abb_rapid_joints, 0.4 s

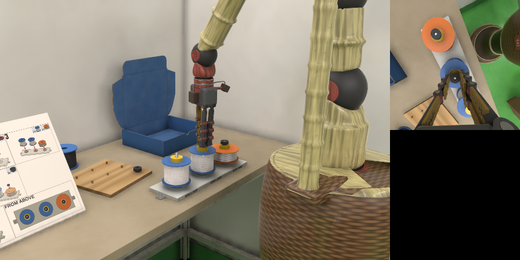R joints -5 5 37 106 0 32 -74, 486 39 138, 0 0 -100, -98 20 0, 26. Torso joints 250. Base. Camera -512 947 596, 72 -63 -30, -66 -76 1
MoveAbsJ [-4.8,4.7,36.8,106.0,0.3,32.4,-74.0], vmax, fine, tool0;
g_MoveTo 26.0;
Set_torso [249.7];
Set_base [0.0,0.0,0.0];

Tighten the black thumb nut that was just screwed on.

MoveAbsJ [-4.8,4.8,36.7,105.9,0.3,32.6,-20.1], vmax, fine, tool0;
g_MoveTo 15.0;
Set_base [-0.1,0.2,0.0];
